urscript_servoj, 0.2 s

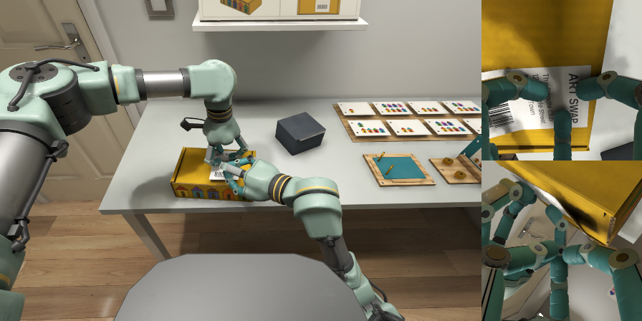R joints 17 8 -26 134 56 -87 -76, 465 33 109, 61 72 -33, -78 61 -13, 5, tips 0 -12 143, 5 7 140, -10 2 142. L joints 95 16 -101 85 123 -96 -57, 541 48 70, 3 0 -100, 90 43 3, 29, tips 0 23 133, 19 -12 133, -19 -10 132. Torso joints 276. Base. Head 0 47. Camera 103 0 531, 68 0 -73, 0 -100 0
servoj([0.2978, 0.1367, -0.4452, 2.3339, 0.9810, -1.5198, -1.3340]) # right
rq_move(247) # right
set_thumb([0.000, -0.012, 0.143]) # right
set_index([0.005, 0.007, 0.140]) # right
set_middle([-0.010, 0.002, 0.142]) # right
servoj([1.6596, 0.2873, -1.7596, 1.4799, 2.1492, -1.6774, -1.0032]) # left
rq_move(204) # left
set_thumb([0.000, 0.023, 0.133]) # left
set_index([0.019, -0.012, 0.133]) # left
set_middle([-0.019, -0.010, 0.132]) # left
set_torso([0.276])
set_base([0.000, 0.000, 0.0000])
set_head([-0.0002, 0.8212])

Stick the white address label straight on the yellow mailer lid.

servoj([0.2991, 0.1372, -0.4446, 2.3307, 0.9815, -1.5199, -1.3340]) # right
rq_move(219) # right
set_thumb([0.000, -0.019, 0.146]) # right
set_index([0.016, 0.009, 0.146]) # right
set_middle([-0.016, 0.008, 0.146]) # right
servoj([1.6479, 0.2860, -1.7653, 1.4800, 2.1365, -1.6711, -1.0023]) # left
rq_move(186) # left
set_thumb([0.000, 0.022, 0.133]) # left
set_index([0.026, -0.017, 0.137]) # left
set_middle([-0.025, -0.011, 0.136]) # left
set_base([0.000, 0.000, -0.0001])
set_head([-0.0015, 0.8213])
